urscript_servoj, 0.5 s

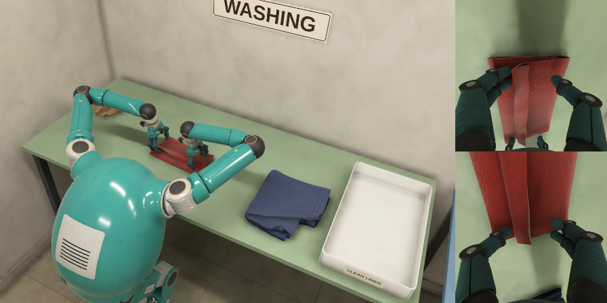R joints 132 62 -86 127 86 -82 98, 463 -92 43, 29 -2 -96, 95 -7 29, 65, tips 0 -42 145, 12 40 147, -12 40 147. L joints 125 70 -79 126 -94 82 81, 481 124 45, 28 -3 -96, 96 -7 29, 65, tips 0 42 146, 12 -40 147, -12 -41 147. Torso joints 315. Base. Camera -719 -786 1297, 68 32 -66, 45 -89 3
servoj([2.3009, 1.0861, -1.4949, 2.2100, 1.5037, -1.4391, 1.7112]) # right
rq_move(123) # right
set_thumb([0.000, -0.042, 0.145]) # right
set_index([0.012, 0.040, 0.147]) # right
set_middle([-0.012, 0.040, 0.147]) # right
servoj([2.1816, 1.2181, -1.3862, 2.2007, -1.6464, 1.4269, 1.4166]) # left
rq_move(123) # left
set_thumb([0.000, 0.042, 0.146]) # left
set_index([0.012, -0.040, 0.147]) # left
set_middle([-0.012, -0.041, 0.147]) # left
set_torso([0.315])
set_base([0.000, 0.000, 0.0000])

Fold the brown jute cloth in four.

servoj([2.2766, 1.0535, -1.4734, 2.0280, 1.7162, -1.4488, 1.5336]) # right
rq_move(121) # right
set_thumb([0.000, -0.043, 0.145]) # right
set_index([0.012, 0.041, 0.147]) # right
set_middle([-0.012, 0.041, 0.146]) # right
servoj([2.1756, 1.1454, -1.3765, 2.0096, -1.4476, 1.4866, 1.2738]) # left
rq_move(121) # left
set_thumb([0.000, 0.043, 0.146]) # left
set_index([0.012, -0.041, 0.147]) # left
set_middle([-0.012, -0.042, 0.147]) # left
set_torso([0.316])
set_base([0.000, 0.000, 0.0001])
